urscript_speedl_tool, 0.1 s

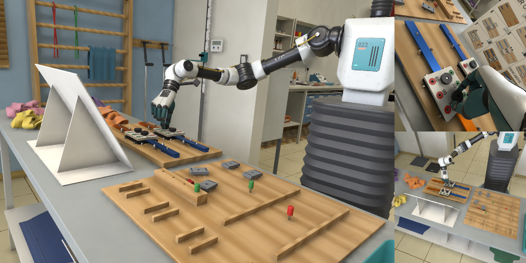R -107 256 1103, 0 100 0, -36 0 -93, 10, tips 14 31 124, 16 65 125, 6 45 70, -10 42 62, -22 40 56. Base. Camera 315, 2 24 97, 100 -7 0

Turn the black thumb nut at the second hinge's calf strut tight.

speedl(in_tool([0.000, 0.000, 0.000, 0.00, 0.00, 0.00]), a=5)
rq_move(255)
set_thumb([-0.018, -0.157, 0.038])
set_index([-0.018, 0.146, 0.037])
set_middle([0.000, 0.000, 0.000])
set_ring([0.000, 0.000, 0.000])
set_little([0.000, 0.000, 0.000])
set_base([0.000, 0.000, 0.00])
